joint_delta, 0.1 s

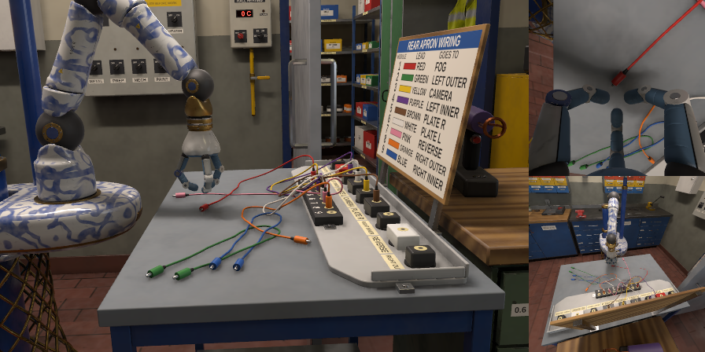R joints 0 14 -13 124 5 43 -6, 409 -74 904, -1 1 -100, 98 -19 -1, 24, tips 0 -20 133, 17 10 132, -17 10 133. Torso joints 493. Base. Camera 520 -1242 1203, 3 97 -22, 100 -4 -3

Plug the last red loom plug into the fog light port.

R498501501501500498502499t500500500i500500500m499500500 B500500500
